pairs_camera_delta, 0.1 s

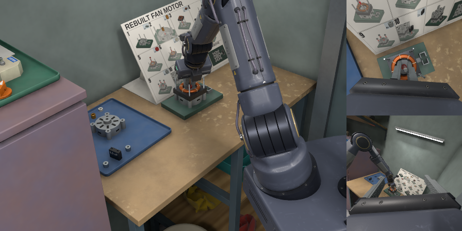R 449 -388 1149, -94 -9 33, 25 -84 48, 110. L 56 -109 1494, -9 50 86, 96 -20 21, 15. Base. Camera 857, -5 -82 -58

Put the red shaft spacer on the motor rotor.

R: position x=+0 y=+0 z=+0 rotation rx=+0.1 ry=+0.0 rz=+0.0 | L: position x=+0 y=+1 z=+0 grip=+15 | base forward=+0 left=+0 turn_left=+0.0
